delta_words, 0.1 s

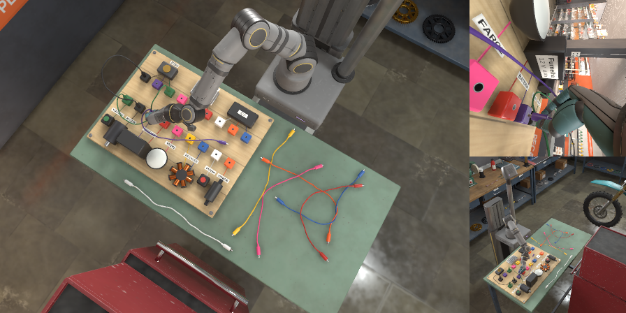R -297 1101 434, -41 71 58, -88 -13 -47, 2, tips 11 28 104, 13 47 105, 6 38 53. Base. Camera 1159, 0 97 24, 100 0 0

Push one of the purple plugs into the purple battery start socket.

R left 6 down 1 away 2 tipaway 0 close 2t504519492i504481492m500500500 B500500500
